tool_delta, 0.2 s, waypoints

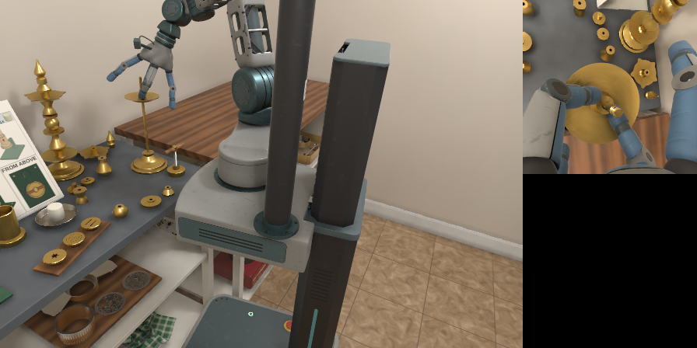R -352 362 1128, -43 88 -19, -25 9 96, 15, tips 0 -27 157, 99 0 155, 0 7 157, -99 0 155. Base. Camera 579, 3 49 87, 100 -6 0

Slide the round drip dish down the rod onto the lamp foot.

R481504535501507501485t500514494i500500500m500477484r500500500
